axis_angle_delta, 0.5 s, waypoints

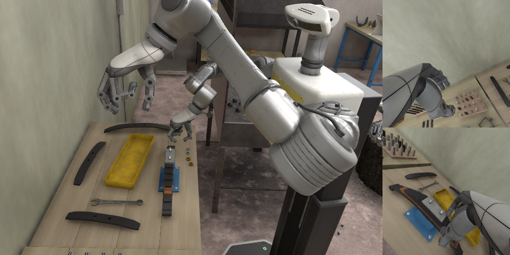R 415 -268 179, 0 1 -100, 100 5 0, 16, tips 16 28 122, 18 73 123, 7 47 80, -11 44 71. L 621 233 623, 0 0 -100, -100 0 0, 49, tips 13 -18 134, 25 -83 135, 6 -83 135, -11 -44 71. Base. Camera 623 850 939, -19 -83 -52, -98 19 5

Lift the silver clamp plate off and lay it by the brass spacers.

right position: 4.6 3.8 2.1; rotation: -0.05 -0.02 -1.00 12.6; gripper: 1.6; thumb: 0.0 -0.1 0.1; index: 0.0 0.0 0.0; middle: 0.0 0.0 0.0; ring: 0.0 0.0 0.0
left position: 0.0 0.1 0.0; rotation: -0.95 -0.31 -0.03 0.1; gripper: 4.9; thumb: 0.0 0.0 0.0; index: 0.0 -0.1 0.0; middle: 0.0 -0.1 0.0; ring: 0.0 0.0 0.0
base: 0.0 0.0 0.0
